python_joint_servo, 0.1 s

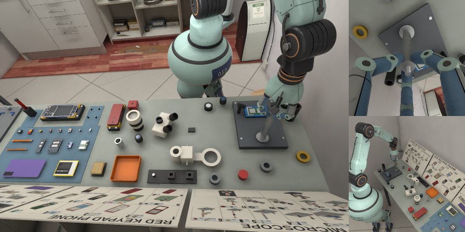R joints 25 25 104 3 47 170, 436 -199 1000, -1 1 -100, -96 28 1, 14, tips 0 -13 146, 13 8 146, -15 9 146. Torso joints 311. Base. Camera 549 -637 1514, -52 34 -79, 67 73 -13
arm.servo_j([0.431, 0.440, 1.819, 0.060, 0.818, 2.959])
arm.gripper.move(0.014)
arm.move_thumb(0.000, -0.013, 0.146)
arm.move_index(0.013, 0.008, 0.146)
arm.move_middle(-0.015, 0.009, 0.146)
torso.move(0.311)
base.move(0.000, 0.000, 0.000)

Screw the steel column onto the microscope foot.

arm.servo_j([0.430, 0.439, 1.821, 0.060, 0.817, 2.956])
arm.gripper.move(0.000)
arm.move_thumb(0.000, -0.009, 0.144)
arm.move_index(0.007, 0.005, 0.143)
arm.move_middle(-0.010, 0.005, 0.143)
